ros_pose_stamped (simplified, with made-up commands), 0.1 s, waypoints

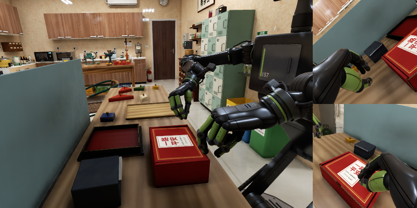R 477 4 942, 8 50 -86, 94 25 23, 0, tips 15 41 124, 24 50 125, 6 50 125, -10 41 61, -21 40 54. L 505 259 963, 35 -13 -93, -88 31 -37, 15, tips 15 -32 125, 24 -62 125, 6 -62 125, -10 -40 66, -21 -39 59. Base. Camera 698 572 1187, -20 -93 -31, -98 22 -3
right_pose: {position: {x: 0.4770, y: 0.0037, z: 0.9424}, orientation: {x: -0.566, y: -0.781, z: -0.234, w: 0.122}}
right_gripper: {position: 0.0000}
right_thumb: {thumb_x: 0.0153, thumb_y: 0.0414, thumb_z: 0.1242}
right_index: {index_x: 0.0241, index_y: 0.0503, index_z: 0.1251}
right_middle: {middle_x: 0.0065, middle_y: 0.0497, middle_z: 0.1250}
right_ring: {ring_x: -0.0098, ring_y: 0.0410, ring_z: 0.0608}
right_little: {little_x: -0.0212, little_y: 0.0400, little_z: 0.0544}
left_pose: {position: {x: 0.5052, y: 0.2586, z: 0.9627}, orientation: {x: -0.567, y: 0.801, z: -0.159, w: 0.105}}
left_gripper: {position: 0.0154}
left_thumb: {thumb_x: 0.0152, thumb_y: -0.0316, thumb_z: 0.1246}
left_index: {index_x: 0.0236, index_y: -0.0619, index_z: 0.1252}
left_middle: {middle_x: 0.0062, middle_y: -0.0621, middle_z: 0.1254}
left_ring: {ring_x: -0.0097, ring_y: -0.0403, ring_z: 0.0661}
left_little: {little_x: -0.0214, little_y: -0.0393, little_z: 0.0595}
base: {forward: 0.0000, left: 0.0000, turn_left: 0.000}

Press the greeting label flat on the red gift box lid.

right_pose: {position: {x: 0.4610, y: -0.0630, z: 0.9569}, orientation: {x: -0.565, y: -0.781, z: -0.235, w: 0.125}}
right_thumb: {thumb_x: 0.0152, thumb_y: 0.0450, thumb_z: 0.1235}
right_index: {index_x: 0.0235, index_y: 0.0483, index_z: 0.1244}
right_middle: {middle_x: 0.0060, middle_y: 0.0481, middle_z: 0.1239}
right_ring: {ring_x: -0.0099, ring_y: 0.0411, ring_z: 0.0609}
right_little: {little_x: -0.0202, little_y: 0.0401, little_z: 0.0550}
left_pose: {position: {x: 0.5050, y: 0.2590, z: 0.9628}, orientation: {x: -0.571, y: 0.799, z: -0.158, w: 0.106}}
left_gripper: {position: 0.0157}
left_thumb: {thumb_x: 0.0153, thumb_y: -0.0314, thumb_z: 0.1246}
left_index: {index_x: 0.0236, index_y: -0.0620, index_z: 0.1252}
left_middle: {middle_x: 0.0062, middle_y: -0.0619, middle_z: 0.1256}
left_ring: {ring_x: -0.0098, ring_y: -0.0397, ring_z: 0.0655}
left_little: {little_x: -0.0214, little_y: -0.0386, little_z: 0.0588}
base: {forward: -0.0002, left: 0.0007, turn_left: 0.000}
